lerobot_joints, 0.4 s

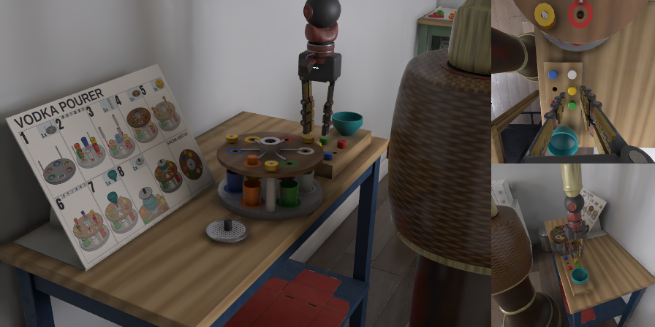R joints 27 47 2 128 12 3 56, 410 -193 917, 0 1 -100, 99 -10 -1, 30. Torso joints 410. Camera 37 1176 1448, 35 -84 -41, -93 -38 -1
{"j1.pos": 27.4, "j2.pos": 47.2, "j3.pos": 2.0, "j4.pos": 128.0, "j5.pos": 12.1, "j6.pos": 3.2, "j7.pos": 56.3, "grip.pos": 23, "t1.pos": 409.6}

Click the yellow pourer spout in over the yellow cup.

{"j1.pos": 27.4, "j2.pos": 47.4, "j3.pos": 2.1, "j4.pos": 128.0, "j5.pos": 11.6, "j6.pos": 2.7, "j7.pos": 56.6, "grip.pos": 23, "t1.pos": 409.6}
